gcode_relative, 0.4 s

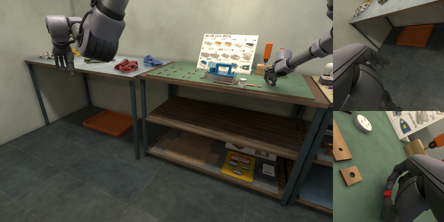R 284 -643 800, -6 -29 -96, 88 -47 9, 3, tips 15 32 108, 22 57 109, 5 43 68, -11 41 61, -27 39 55. L 592 424 930, 0 0 -100, -100 0 0, 96, tips 15 12 123, 26 -105 124, 5 -106 125, -16 -106 122, -40 -102 103. Base. Camera -384 433 1141, 80 -42 -43, -47 -88 1

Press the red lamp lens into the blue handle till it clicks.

T1 G91 G1 X0.1 Y-2.5 Z1.4 A-14.6 B4.8 C0.0 S0.0
